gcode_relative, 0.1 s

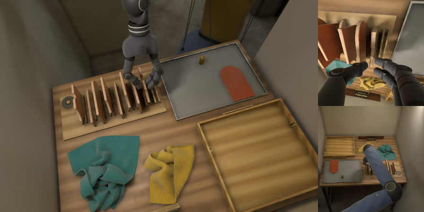R 896 7 116, 32 20 -93, -73 67 -11, 15, tips 0 -20 176, 15 18 178, -15 18 178. Base. Camera 1184 265 711, -36 -25 -90, -52 85 -3

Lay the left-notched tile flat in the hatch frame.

G91 G1 X-0.3 Y-0.1 Z-5.5 A0.0 B0.0 C0.0 S15.3
